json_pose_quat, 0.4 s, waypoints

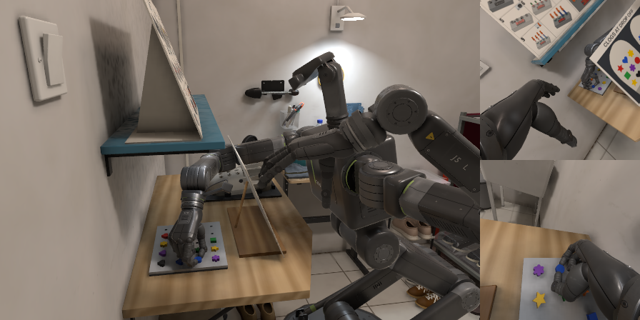R 529 149 8, -17 13 -98, 54 84 2, 7, tips 18 31 106, 18 61 108, 7 44 70, -9 40 62, -21 39 56. L 354 363 278, 24 -14 -96, -83 48 -28, 96, tips 15 12 123, 21 -106 124, 4 -106 125, -13 -107 122, -28 -104 102. Base. Camera 569 913 514, -19 -94 -29, -98 20 -1
{"right": {"position": [0.529, 0.149, 0.008], "rotation": [0.100, -0.279, -0.954, -0.040], "gripper": 0.007, "thumb": [0.018, 0.031, 0.106], "index": [0.018, 0.061, 0.108], "middle": [0.007, 0.044, 0.070], "ring": [-0.009, 0.040, 0.062], "little": [-0.021, 0.039, 0.056]}, "left": {"position": [0.354, 0.363, 0.278], "rotation": [0.071, -0.495, 0.857, -0.121], "gripper": 0.096, "thumb": [0.015, 0.012, 0.123], "index": [0.021, -0.106, 0.124], "middle": [0.004, -0.106, 0.125], "ring": [-0.013, -0.107, 0.122], "little": [-0.028, -0.104, 0.102]}, "base": [0.000, 0.000, 0.000]}

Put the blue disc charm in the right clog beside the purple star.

{"right": {"position": [0.541, 0.117, 0.034], "rotation": [0.086, -0.285, -0.954, -0.043], "gripper": 0.005, "thumb": [0.018, 0.032, 0.106], "index": [0.019, 0.058, 0.107], "middle": [0.007, 0.044, 0.067], "ring": [-0.010, 0.041, 0.060], "little": [-0.021, 0.040, 0.055]}, "left": {"position": [0.354, 0.364, 0.278]}}
